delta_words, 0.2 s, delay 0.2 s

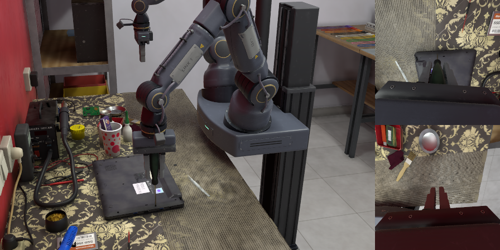R -186 514 1837, 0 100 0, -24 0 97, 8. L -85 619 1062, 0 100 -1, -99 0 -16, 26. Base. Camera 747, 0 41 91, 100 -1 0

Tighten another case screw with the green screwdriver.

R right 0 open 1 L down 3 away 2 tipaway 1 cw 52 close 26 B500500500
